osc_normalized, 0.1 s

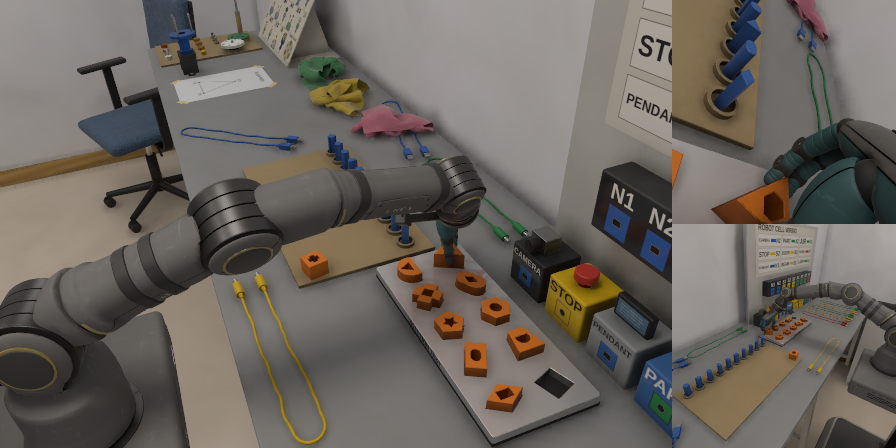R 653 103 47, 4 -2 -100, 51 86 1, 28, tips 13 15 104, 21 55 106, 5 56 105. Base. Camera 249 -567 635, 25 79 -56, 94 -34 -7

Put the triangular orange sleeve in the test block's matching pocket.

[0.000, -0.002, -0.013, 0.000, 0.000, 0.000, 0.69, 0.000, 0.000, 0.000, 0.000, 0.000, 0.000, 0.000, 0.000, 0.000, 0.000, 0.000, 0.000]
